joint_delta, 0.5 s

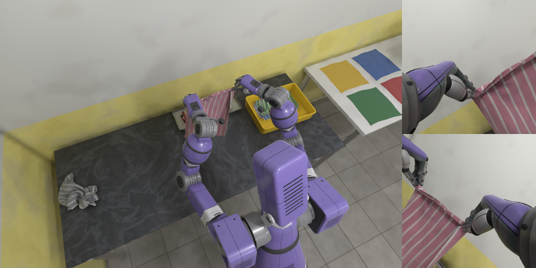R joints 93 21 -20 96 42 -78 10, 643 -107 495, 56 26 -79, 71 33 62, 0, tips 15 39 125, 22 48 125, 3 47 125, -13 47 121. L joints 93 13 -23 102 10 -93 25, 639 123 496, 61 1 -79, -79 -1 -61, 0, tips 16 -40 125, 24 -53 126, 4 -49 125, -13 -47 122. Torso joints 462. Base. Camera 48 311 1308, 45 -18 -87, -37 -93 0

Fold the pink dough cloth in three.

R505494496472498517486501t502524490i497488494m502494496r500500500 L502496498474497523497500t501475489i496516493m500507496r500500500 B500500500
